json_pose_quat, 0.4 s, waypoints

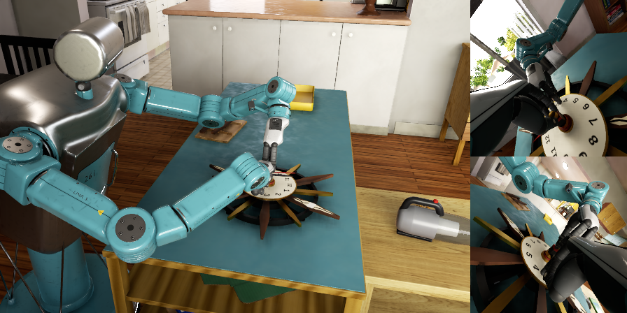R 658 56 56, 7 32 -95, 17 93 32, 0, tips 21 44 80, 17 47 124, 6 44 74. L 667 121 102, 1 -10 -100, -7 99 -10, 8, tips 14 -36 124, 25 -59 125, 6 -59 126. Base. Camera 772 -872 655, -18 87 -47, 98 21 1
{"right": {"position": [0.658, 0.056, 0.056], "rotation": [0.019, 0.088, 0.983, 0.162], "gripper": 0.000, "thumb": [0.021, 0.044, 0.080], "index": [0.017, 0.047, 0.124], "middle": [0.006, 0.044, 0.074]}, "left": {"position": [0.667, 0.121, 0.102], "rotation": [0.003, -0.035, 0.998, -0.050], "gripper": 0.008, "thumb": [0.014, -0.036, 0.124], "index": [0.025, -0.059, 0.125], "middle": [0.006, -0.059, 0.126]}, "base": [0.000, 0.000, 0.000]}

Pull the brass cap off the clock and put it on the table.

{"right": {"position": [0.657, 0.056, 0.042], "rotation": [0.016, 0.088, 0.984, 0.154], "thumb": [0.022, 0.045, 0.081], "index": [0.016, 0.051, 0.125]}, "left": {"position": [0.668, 0.121, 0.109], "gripper": 0.000, "thumb": [0.020, -0.062, 0.112], "index": [0.021, -0.044, 0.120], "middle": [0.005, -0.044, 0.119]}}
